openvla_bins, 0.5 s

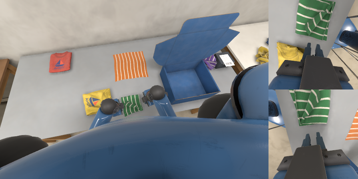R 81 74 750, -14 26 96, -35 -91 20, 23. L -98 127 728, 10 22 97, 27 93 -24, 19. Base. Camera 1594, 0 -40 -92

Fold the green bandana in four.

128 127 128 128 128 128 64 140 104 142 120 129 136 27 128 128 128
